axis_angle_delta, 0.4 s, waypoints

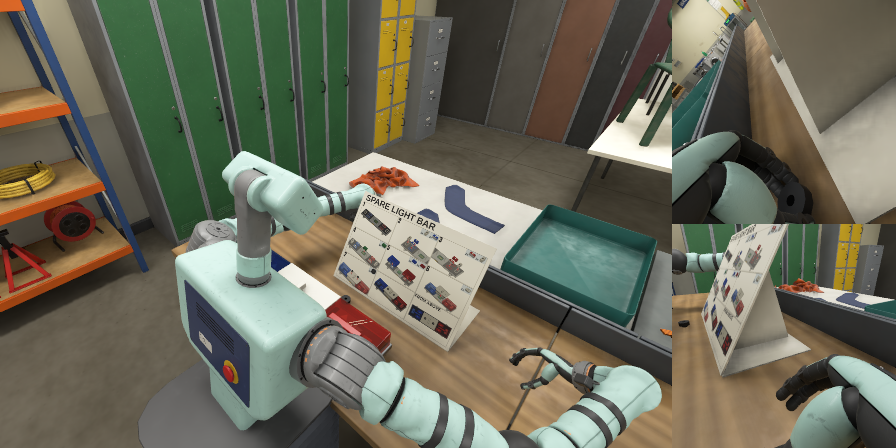R 440 -453 58, -45 54 -71, 76 65 0, 49, tips 12 8 105, 18 70 106, 3 70 105. L 644 92 15, 0 1 -100, -20 98 1, 24, tips 13 -18 105, 18 -55 106, 3 -55 106. Base. Camera -182 -464 806, 59 57 -57, 69 -72 -1

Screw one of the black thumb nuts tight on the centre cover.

right position: 0.0 0.0 0.0; gripper: 4.9; thumb: 0.0 0.0 0.0; index: 0.0 0.0 0.0; middle: 0.0 0.0 0.0
left position: -0.6 0.4 1.4; rotation: -0.39 0.06 0.92 1.1; gripper: 0.8; thumb: 0.1 -1.1 -0.2; index: -0.1 0.8 -0.2; middle: 0.0 0.2 0.0
base: 0.0 0.0 0.0
